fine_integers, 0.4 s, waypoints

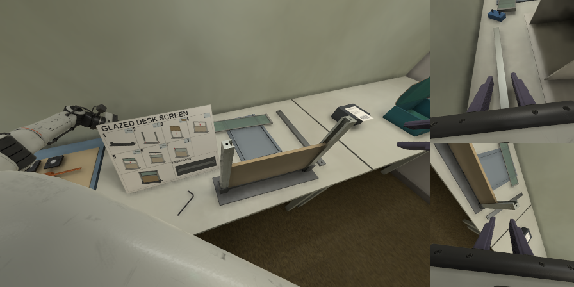R 490 -286 360, 60 25 -76, 79 -4 61, 34. L 476 566 45, 49 -51 -71, -72 -69 0, 44. Base. Head 22 50. Camera 142 28 583, 60 24 -77, 37 -93 0
49022,-28558,35987,18746,19608,9202,3402,47639,56590,4493,24392,-10464,10159,4356,0,0,0,3754,8724

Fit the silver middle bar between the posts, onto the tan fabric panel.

49024,-28556,35979,18748,19610,9200,3332,48821,55867,1995,24334,-10428,10191,4356,7,7,0,3749,8725
